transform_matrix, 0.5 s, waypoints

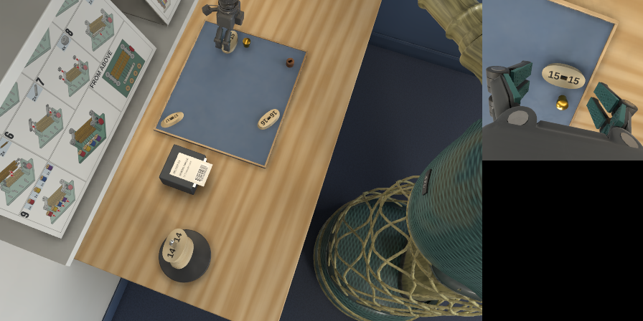R 845 -456 64, 1 0 -100, -6 -100 -1, 104. Base. Camera 527 401 1369, 10 -31 -95, -95 -30 0
matrix: 0.998 -0.060 0.009 0.845 -0.060 -0.998 0.005 -0.456 0.009 -0.005 -1.000 0.064; gripper: 0.104
base: 0.000 0.000 0.000

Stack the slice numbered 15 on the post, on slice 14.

matrix: 0.999 -0.049 0.010 0.844 -0.049 -0.999 0.004 -0.458 0.010 -0.004 -1.000 0.026
